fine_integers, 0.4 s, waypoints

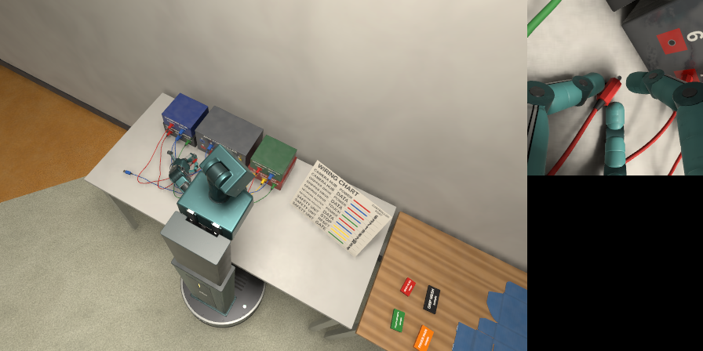R 365 391 821, 83 -7 -56, 20 -89 41, 24, tips 0 -20 152, 18 10 153, -18 10 152. Base. Camera -345 -269 2449, 44 16 -88, 47 -88 8
36460,39128,82060,24920,5393,13011,2407,0,-2001,15206,1784,1030,15252,-1767,1020,15180,0,0,0

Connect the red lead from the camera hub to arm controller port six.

36498,39019,81858,24920,5400,12960,1543,0,-1616,15212,1384,730,15252,-1337,803,15231,2,0,-3
